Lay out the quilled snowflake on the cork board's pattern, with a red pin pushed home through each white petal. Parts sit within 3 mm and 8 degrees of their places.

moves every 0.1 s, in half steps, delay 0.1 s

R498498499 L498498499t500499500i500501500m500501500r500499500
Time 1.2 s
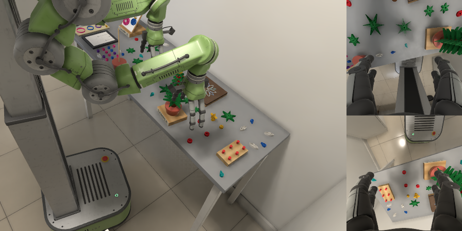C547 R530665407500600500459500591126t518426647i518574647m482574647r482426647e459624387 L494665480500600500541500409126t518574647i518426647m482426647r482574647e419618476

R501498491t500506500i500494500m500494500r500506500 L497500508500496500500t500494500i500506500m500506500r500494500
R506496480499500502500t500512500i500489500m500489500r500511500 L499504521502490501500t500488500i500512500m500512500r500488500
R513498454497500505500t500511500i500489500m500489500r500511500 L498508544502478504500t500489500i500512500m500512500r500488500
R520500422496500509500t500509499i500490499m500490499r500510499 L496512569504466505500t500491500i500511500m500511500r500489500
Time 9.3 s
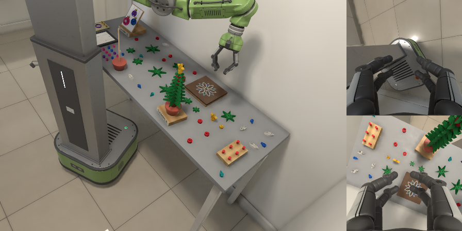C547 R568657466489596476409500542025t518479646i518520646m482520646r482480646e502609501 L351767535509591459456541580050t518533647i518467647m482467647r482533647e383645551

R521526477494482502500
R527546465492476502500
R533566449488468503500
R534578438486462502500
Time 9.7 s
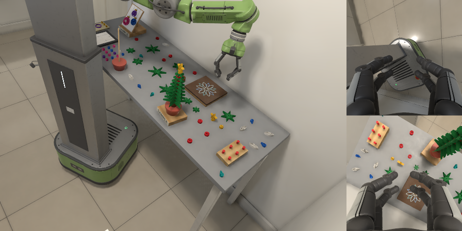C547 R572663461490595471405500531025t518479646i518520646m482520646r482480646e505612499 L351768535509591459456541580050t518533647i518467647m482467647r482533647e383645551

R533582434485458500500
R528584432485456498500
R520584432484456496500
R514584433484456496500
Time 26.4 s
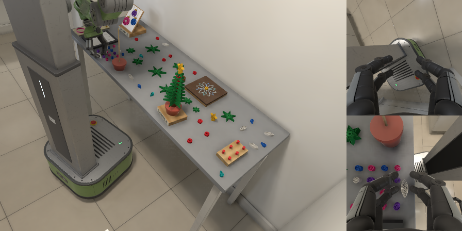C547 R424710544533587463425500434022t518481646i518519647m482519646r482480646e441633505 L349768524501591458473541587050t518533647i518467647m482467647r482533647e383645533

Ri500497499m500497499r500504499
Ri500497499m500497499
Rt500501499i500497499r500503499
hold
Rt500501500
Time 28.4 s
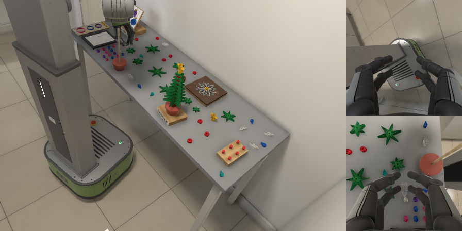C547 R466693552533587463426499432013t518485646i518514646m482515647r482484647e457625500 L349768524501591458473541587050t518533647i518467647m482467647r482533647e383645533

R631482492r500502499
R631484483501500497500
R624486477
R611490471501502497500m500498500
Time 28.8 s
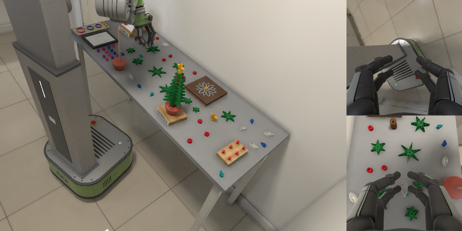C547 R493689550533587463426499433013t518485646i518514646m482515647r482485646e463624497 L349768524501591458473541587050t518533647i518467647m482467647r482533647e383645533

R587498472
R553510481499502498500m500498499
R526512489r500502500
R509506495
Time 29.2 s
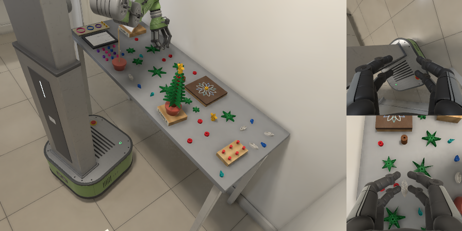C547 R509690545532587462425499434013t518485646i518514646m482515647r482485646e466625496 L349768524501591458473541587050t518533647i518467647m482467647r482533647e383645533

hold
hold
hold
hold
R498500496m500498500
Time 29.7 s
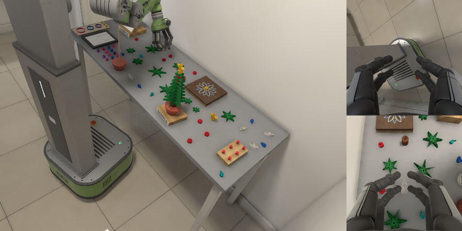C547 R510690545533587462425500434013t518485646i518514646m482515646r482485647e466625496 L349768524501591458473541587050t518533647i518467647m482467647r482533647e383645533

hold
hold
hold
hold
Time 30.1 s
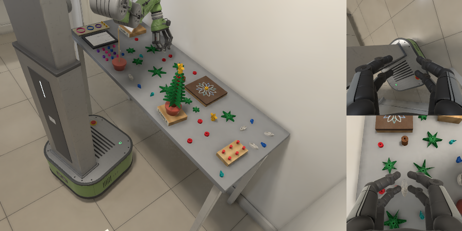C547 R509690545533587462425500434013t518485646i518514646m482515647r482485647e466625496 L349768524501591458473541587050t518533647i518467647m482467647r482533647e383645533

R501498497 L499502498
Rr500502499e499502498 L499508498e500508500
Re499508498 L500518500e502520499
Re499516498 L498526501e502528499
Re498520496 L500530500e502532499
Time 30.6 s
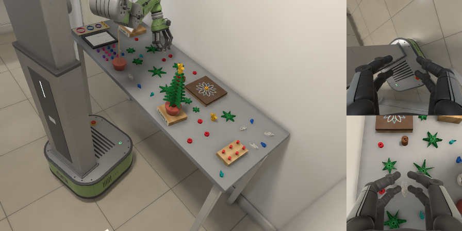C547 R509690545533587462425500434013t518485646i518514646m482515647r482486647e466626496 L349770524501591458473541587050t518533647i518467647m482467647r482533647e383646533

Rm500498499e499520498 L499534498e500534500
Re499518498 L499534498e500534500
R499500498500500500500e500516500 L500532500e502532499
Rr500501499e500514500 L502524499e504526498
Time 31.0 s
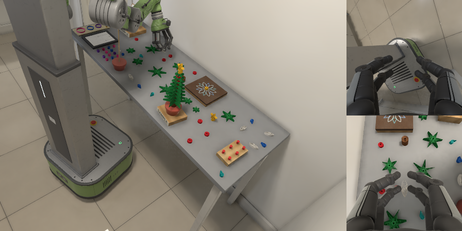C547 R509690545533587462425500434013t518485646i518514646m482515647r482486647e465631495 L348777524501591458473541587050t518533647i518467647m482467647r482533647e383654533

Re500510500 L499516498e502518499
L499508498e502510499
Le502504499
hold
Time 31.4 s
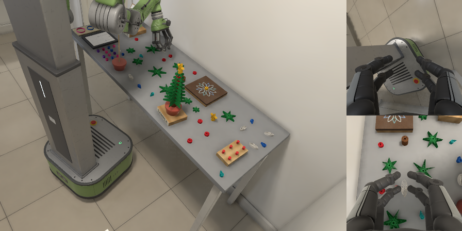C547 R509690545533587463425500434013t518485646i518514646m482515646r482485646e465633495 L349781524501591458473541587050t518533647i518467647m482467647r482533647e384658533

Rr500502500
hold
R501500497
R509498491500502500500
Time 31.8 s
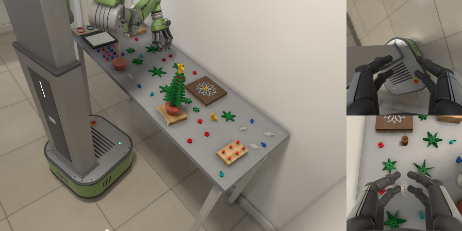C547 R509690545533587462425500434013t518485646i518514646m482515646r482485646e465633495 L349781524501591458473541587050t518533647i518467647m482467647r482533647e384658533

R520498483500504500500
R542502464499508498500
R564510446498512496500
R583518431496518497500
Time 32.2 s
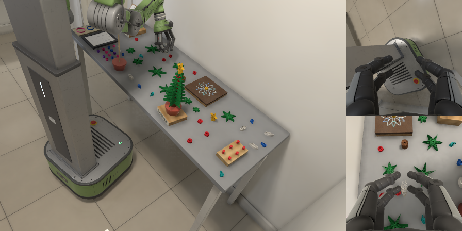C547 R514690541532586461423500436013t518485646i518514646m482515646r482485647e466633494 L349781524501591458473541587050t518533647i518467647m482467647r482533647e384658533

R595522423497520499500m500499500
R597522419499522498500
R597518419498524496500
R596516415498524496500
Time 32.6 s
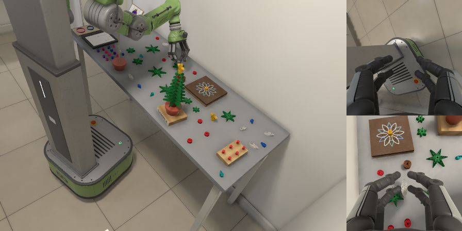C547 R536695523525586455413499450013t518485646i518515646m482515647r482485647e473636491 L349781524501591458473541587050t518533647i518467647m482467647r482533647e384658533

R596512413499524498500r500501500
R590508409502524499500
R585504405502524499500
R576502401502524499500
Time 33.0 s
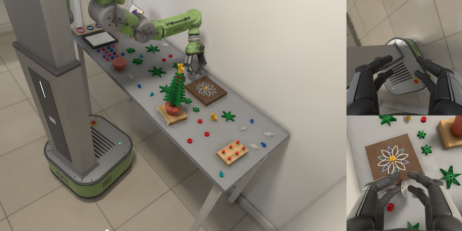C547 R553698507518586451406499465013t518485646i518514646m482515647r482485647e481637491 L349781524501591458473541587050t518533647i518467647m482467647r482533647e384658533

R567500401502524499500
R549500417502518499500
R531502438501512497500
R514510466501506497500m500498499
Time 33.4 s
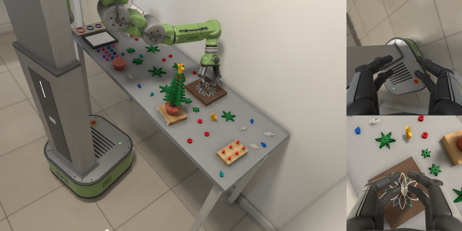C547 R568699485508587451402499482013t518485646i518514646m482515647r482485647e492636488 L349781524501591458473541587050t518533647i518467647m482467647r482533647e384658533

R502514487
R499510498
hold
Rr500502499
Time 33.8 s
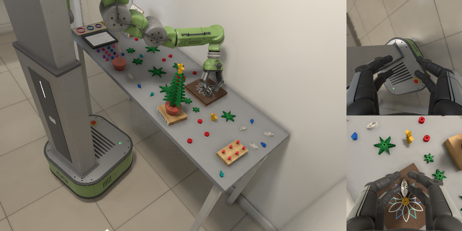C547 R569701482508587451401500484013t518485646i518515646m482514646r482485647e492637487 L349781524501591458473541587050t518533647i518467647m482467647r482533647e384658533

R497500499
hold
R496506502500498500500
R494514506500496500500
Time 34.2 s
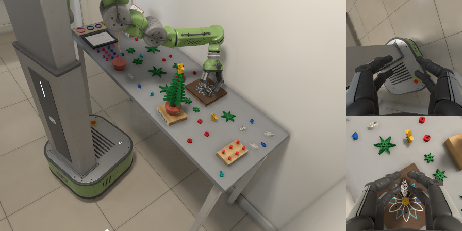C547 R569701483508587451401500484013t518485646i518515646m482515646r482485647e492637487 L349781524501591458473541587050t518533647i518467647m482467647r482533647e384658533

R494518506500496500500m500499500
R496518505
R499510503
R498504501
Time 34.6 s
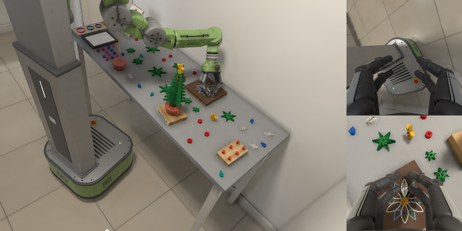C547 R569705484509586451402500482013t518485646i518515646m482515647r482485646e492638488 L349781524501591458473541587050t518533647i518467647m482467647r482533647e384658533

hold
R497498499
Rm500498500
hold
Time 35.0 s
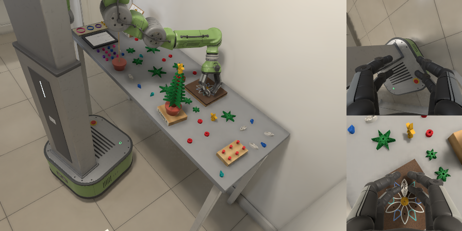C547 R569705484509587451402500482013t518485646i518515646m482515647r482485646e492638488 L349781524501591458473541587050t518533647i518467647m482467647r482533647e384658533

hold
R498498501
Rm500498499
hold
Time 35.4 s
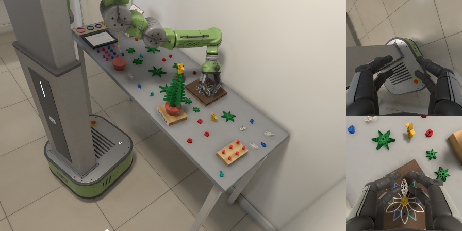C547 R569705484509587451402500482013t518485646i518515646m482515647r482485646e492638488 L349781524501591458473541587050t518533647i518467647m482467647r482533647e384658533

hold
hold
hold
Rt500496500i500504500m500503499r500497500
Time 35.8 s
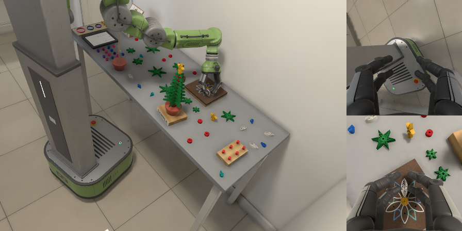C547 R569705484509587451402500482013t518485646i518515646m482515647r482485646e492638488 L349781524501591458473541587050t518533647i518467647m482467647r482533647e384658533

Rm500504499r500496500
Rm500504499r500496500
Rm500503500
Rm500501501
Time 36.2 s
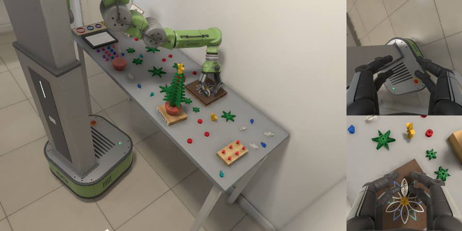C547 R569705484509587451402500482020t518482646i518518646m482518646r482482646e492638488 L349781524501591458473541587050t518533647i518467647m482467647r482533647e384658533

hold
hold
R497484499
R496472500e495488498
R487468505497500499500e488486499 Le495498503
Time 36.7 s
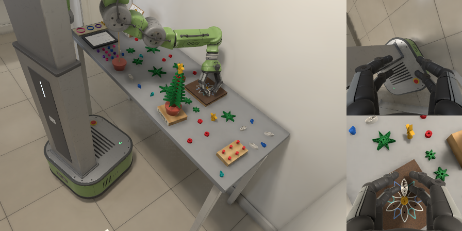C547 R569703484509587451402500482021t518481646i518518646m482519647r482481647e492638488 L349781524501591458473541587050t518533647i518467647m482467647r482533647e384658533

R473470512496498500500
R446474531492496498500
R419480548487496498500
R397486554486494499500
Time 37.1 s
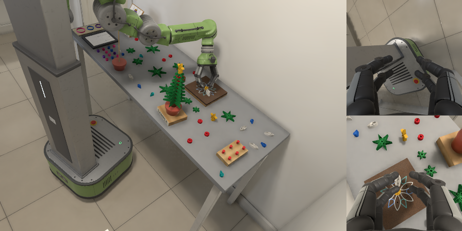C547 R560697489512584447402501479021t518481646i518518646m482519647r482481647e486636488 L349781524501591458473541587050t518533647i518467647m482467647r482533647e383658533

R388488557487492498500
R381490558487490498500
R381492556490488498500
R380494552494486501500
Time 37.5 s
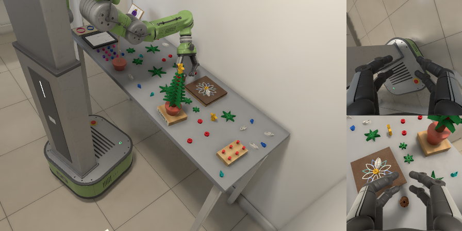C547 R533694503519578441404501471021t518481646i518518646m482519647r482481647e469636485 L349781524501591458473541587050t518533647i518467647m482467647r482533647e383658533

R379492548498484501500
R376490543502480504500
R374488535507478505500
R372482527516478509500
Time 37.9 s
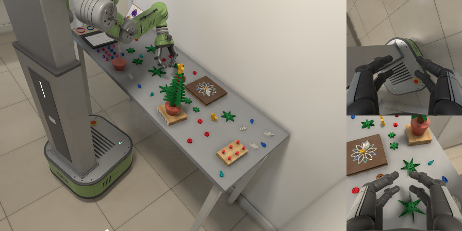C547 R511692512526578444409501459021t518481646i518518646m482519647r482481647e461634480 L349781524501591458473541587050t518533647i518467647m482467647r482533647e383658533

R373476517524476515500
R380472505533478523500e486484410
R388470494541482530500
R403478483546490535500
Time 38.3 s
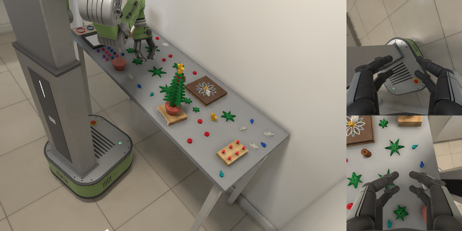C547 R484687515524591466417501444021t518481646i518518646m482519647r482481647e457630464 L349781524501591458473541587050t518533647i518467647m482467647r482533647e383658533

R418490478546496535500
R438516481538500530500e480538411 Le500502500
R457544487527504522500e480546436 Le500502500
R477552494514504513500e484538465
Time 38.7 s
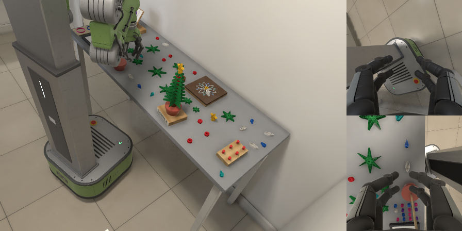C547 R467690512503600497419501442021t518481646i518518646m482519647r482481647e453637438 L349781524501591458473541587050t518533647i518467647m482467647r482533647e383658533

R491542500506504506500e491528487 Le498498501
R498526501e495516496
R500510500501500502500e497504499
hold
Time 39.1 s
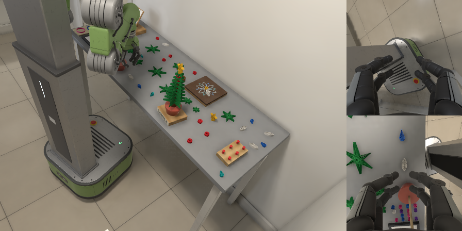C547 R466696512501600500418500443021t518481646i518518646m482519647r482481647e452641437 L349781524501591458473541587050t518533647i518467647m482467647r482533647e383658533

hold
hold
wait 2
R503502501
hold
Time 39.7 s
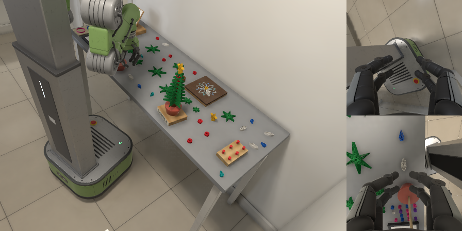C547 R466696512500600500418500443021t518481646i518518646m482519647r482481647e452641437 L349781524501591458473541587050t518533647i518467647m482467647r482533647e383658533

hold
R500508500
R502520499500502500500
R504538498500504500500
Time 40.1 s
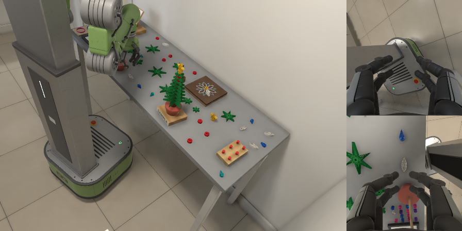C547 R466698512500600500418500443021t518481646i518518646m482519647r482481647e452642437 L349781524501591458473541587050t518533647i518467647m482467647r482533647e383658533

R503554496500504500500
R503558496500504500500
R501550497
R501536497
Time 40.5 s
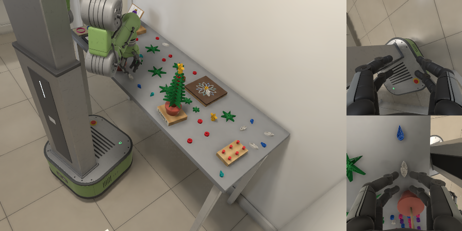C547 R467707511500600500416500445021t518481646i518518646m482519647r482481647e451643436 L349781524501591458473541587050t518533647i518467647m482467647r482533647e383658533

R501524497
R500512500
hold
hold
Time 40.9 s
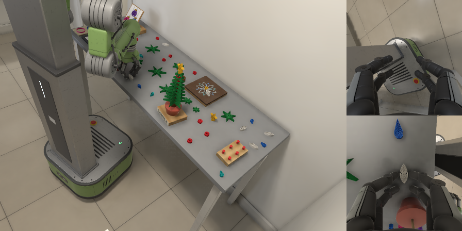C547 R467713511500600500416500446021t518481646i518518646m482519647r482481646e451644436 L349781524501591458473541587050t518533647i518467647m482467647r482533647e383658533

Rt500502500i500498500m500498500r500502500
Rt500501500
Rt500501500i500497499m500497499r500503499
Rt500501500i500497499m500497499r500503499
Rm500497499
Rt500501500
Rr500501500
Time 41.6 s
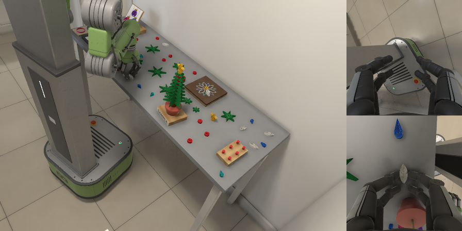C547 R467713511500600500416500446016t518483646i518515646m482515646r482484646e451644436 L349781524501591458473541587050t518533647i518467647m482467647r482533647e383658533

Rt500501500m500499500r500501500
hold
Rr500501500
Rt500501500i500498500m500499500
R500498500
R500488500t500502499r500501500
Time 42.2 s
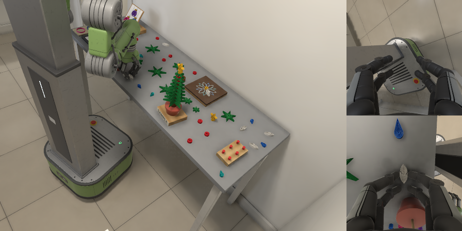C547 R467713511500600500416500446016t518484646i518515646m482513645r482486645e451644436 L349781524501591458473541587050t518533647i518467647m482467647r482533647e383658533

R503474501m500499500
R512468505496500497500
R525470514493502495500t500501500i500498499
R554478530486504491500
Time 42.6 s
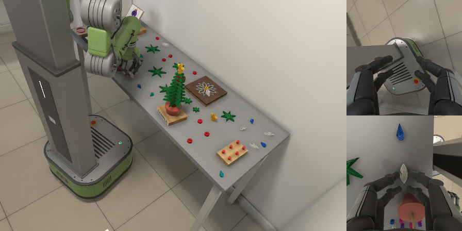C547 R469708512501600498416500446014t518484646i518515646m482512645r482487645e450644439 L349781524501591458473541587050t518533647i518467647m482467647r482533647e383658533

R582484545478506489500
R604486551475508486500i500498500
R616486552476512485500
R623484544480514488500
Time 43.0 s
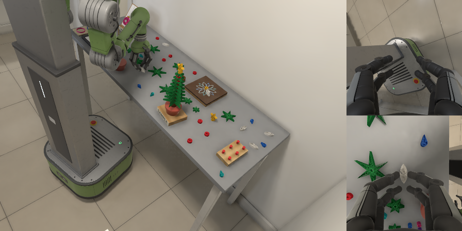C547 R484704519508599486414499449014t518484646i518514646m482512645r482487645e452648456 L349781524501591458473541587050t518533647i518467647m482467647r482533647e383658533

R625480531486516491500r500501500
R627478510495520496500
R629480491504522500500
R631484474513520502500t500502499
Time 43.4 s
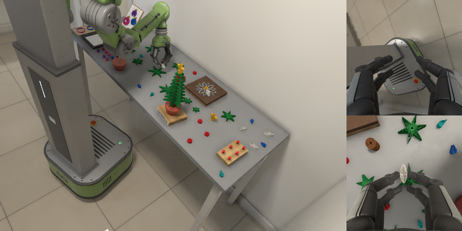C547 R514700525509596475407499463014t518484646i518514646m482512645r482487645e464647481 L349781524501591458473541587050t518533647i518467647m482467647r482533647e383658533

R627488462517518502500
R624494452520516503500t500502500i500498499
R622500449520514503500
R618508449520512503500
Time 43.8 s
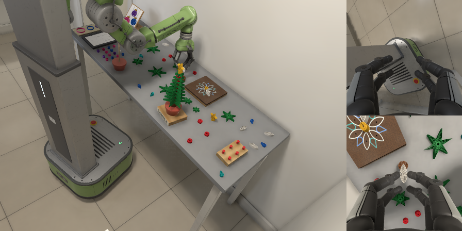C547 R537698519503599485403499474014t518485646i518514646m482512645r482488645e473647485 L349781524501591458473541587050t518533647i518467647m482467647r482533647e383658533

R610512451519510501500i500497499m500499500
R588514460515508499500
R563516473511504499500
R533518485
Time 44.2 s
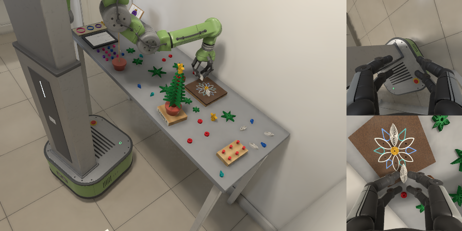C547 R560700509500600498402499481013t518485647i518514646m482512645r482488645e488645485 L349781524501591458473541587050t518533647i518467647m482467647r482533647e383658533

R511516494501502497500
R497510499
hold
hold
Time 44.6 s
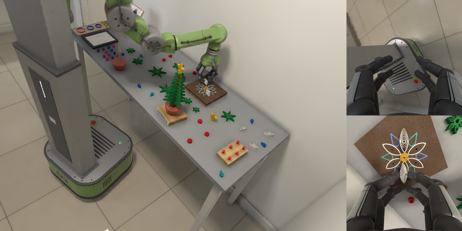C547 R565704508500600500402500483013t518485647i518514646m482511645r482488645e491645485 L349781524501591458473541587050t518533647i518467647m482467647r482533647e383658533

hold
R500500500
hold
R497502499
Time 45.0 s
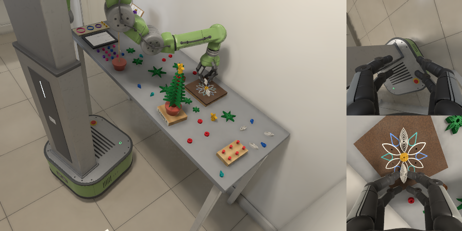C547 R565704508500600500402500483013t518485647i518514646m482511645r482488645e491645485 L349781524501591458473541587050t518533647i518467647m482467647r482533647e383658533

R496508497
R497514495
R499514494
R500510496
